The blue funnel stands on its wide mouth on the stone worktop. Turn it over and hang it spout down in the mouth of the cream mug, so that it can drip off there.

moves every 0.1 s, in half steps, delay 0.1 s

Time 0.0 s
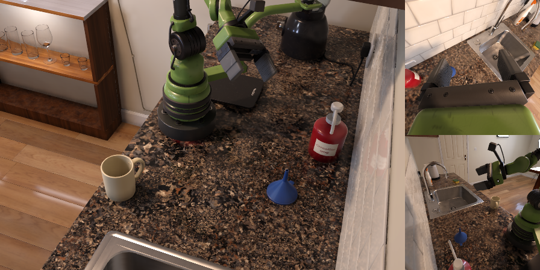C543 R533633442539539417424462447094

hold
R503504500503498503500
R508510497507496504500
R515524495517492508500
R522538491527488515500
R528550491536482518500
R532556489537478519500
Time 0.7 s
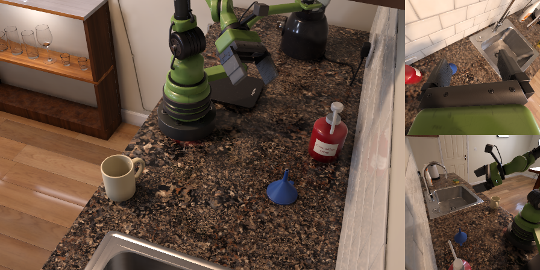C543 R535637441540549422428464440094

R531560491537474516500
R530560492533474512500
R530564492531472508500
R531570491530468504500
R535578489530462501500
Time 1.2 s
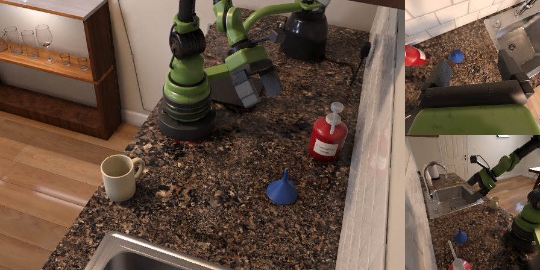C543 R541649439545569444443474422094

R538590486527456495500
R539602488525452491500
R539610488524450484500
R538616489518450478500
R537620494514452474500
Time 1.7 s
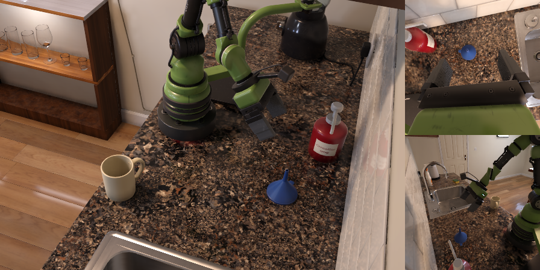C543 R549667437561575474469492405094

R534620496508454472500
R531618499504460470500
R527608501501466470500
R520586502498474476500
R513560501498482482500
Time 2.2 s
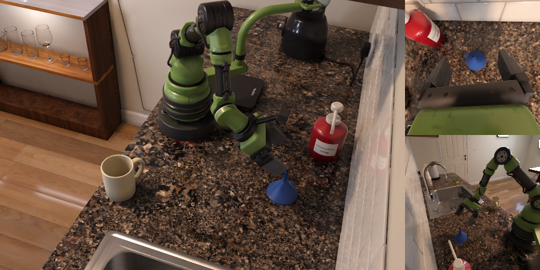C543 R555690436578562497495501400094

hold
hold
hold
hold
hold
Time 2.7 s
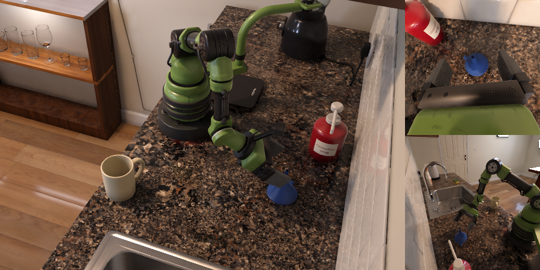C543 R556695436582557501501500400094

R521514501499500501460
R538528501499500501460
R548534502499500501460
R542530502500500500464
R528520502
hold
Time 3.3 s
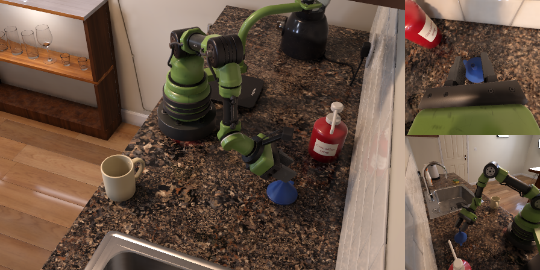C543 R563700436582558501502500400026

R506504500
hold
hold
hold
R500500500500500500483
hold
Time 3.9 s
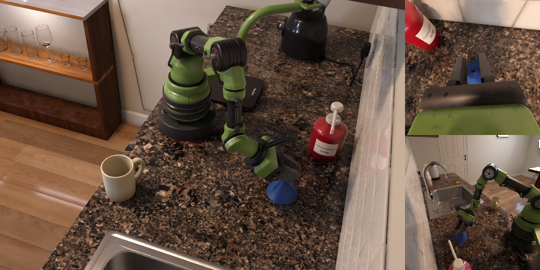C543 R564701436582558501502500400026

hold
hold
R499494499500498503500
R496484496503498506497
R486476489506496517500
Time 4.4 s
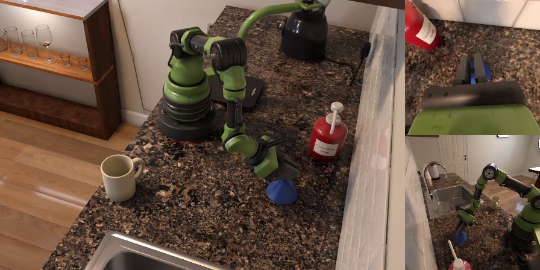C543 R564700436581558502502500400011

R470472482509494531500
R454476473509494545500
R438484466508496558500
R428494459504500565500
R423502456500504569500
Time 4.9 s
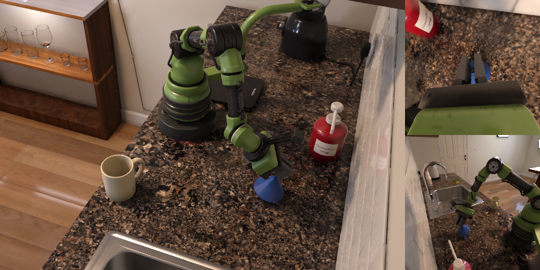C543 R555696432561578509505507400011

R418508455499506571500
R417514457496508571500
R416522458493510571500
R416534461490510571500
R426538465490510562500
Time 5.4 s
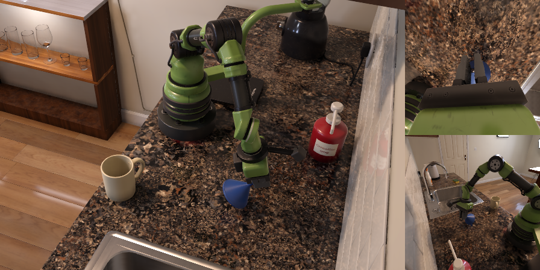C543 R540699423520598505497505400011

R440536473491508550500
R459528483494506535500
hold
hold
hold
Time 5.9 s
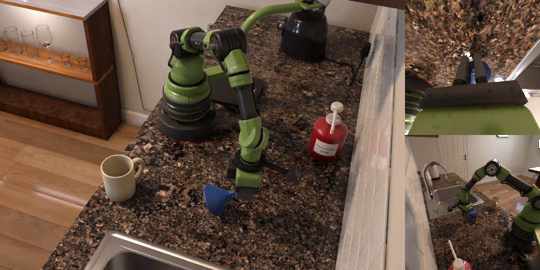C543 R532704420497600500493500400011

hold
hold
R506508500502500504500
R511518500503500511500
R527532498503500520500
R541544498502500524500
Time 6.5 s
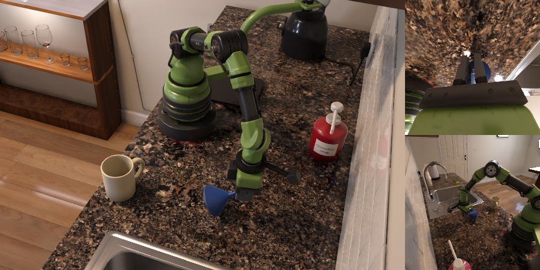C543 R533706420493600501493500400011

R549562498500500520500
R548572499500500511506
R538564498
R525548499
R514528500
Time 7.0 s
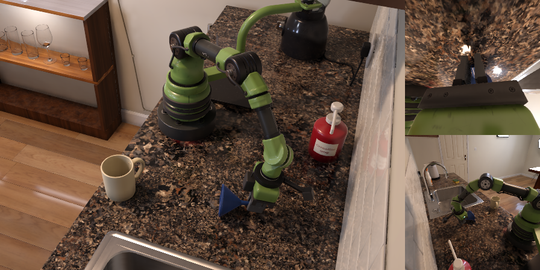C543 R541717419483598502493500400011

hold
hold
hold
hold
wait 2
R499484499503500494540
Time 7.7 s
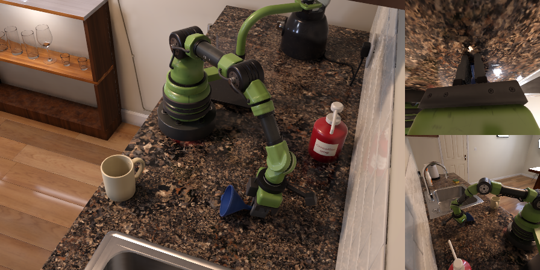C543 R542719419483599502493500400011

R493466499505500486540
R480440498509498467540
R465424499514498450540
R449416498514498436537
R438418499511498428500
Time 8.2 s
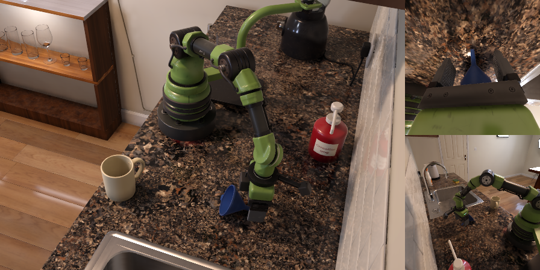C543 R538709419505600509495509401094

R432436499504500424500
R431458500497502422500
R435488501491504422500
R439510503487508424500
R442526505483512425500
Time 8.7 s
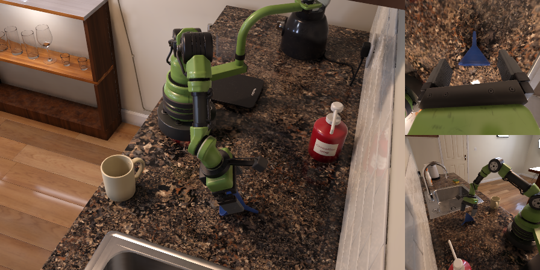C543 R525701420554584509499511401094

R446534507479514430500
R456532508479514444500
R468526505481512459500
R480516503487508476500
R490508502
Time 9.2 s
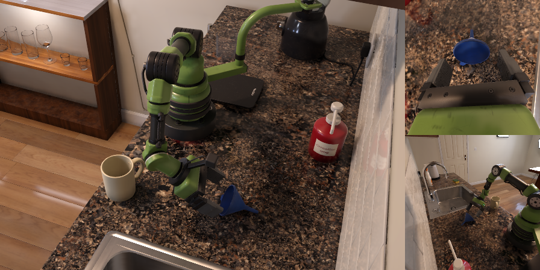C543 R517707421580559494493501400094

hold
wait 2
R500500500500500500500
R503500500
R510504501500502500500
R520510502500504500500
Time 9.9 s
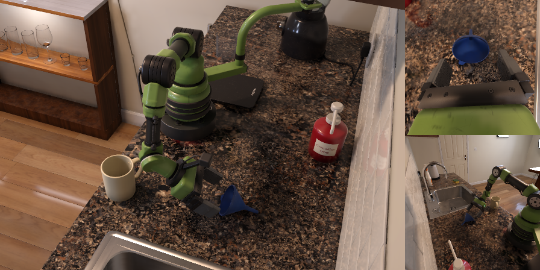C543 R517707421581558493492500400094

R534518502
R545524499501504499500
R544522498
R532518498
R518510498
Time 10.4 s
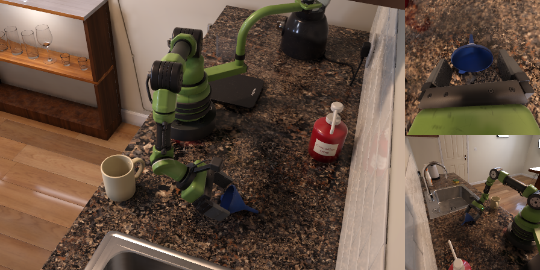C543 R524711421582557491489500401094

hold
hold
hold
hold
R500500500500500500480
hold
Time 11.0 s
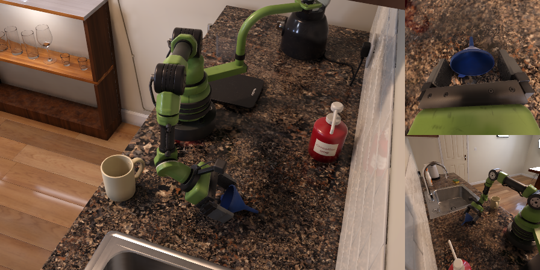C543 R525712421582557491489500401090

hold
hold
R499492501500500503500
R494478500503498506500
R477456503505496515500
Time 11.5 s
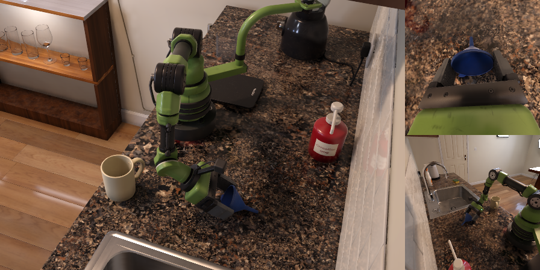C543 R525711421581558492489500401076

R449434507506492528500
R418416513508492541500
R391410515508492552500
R373408520507494559500
R362410523504496565500
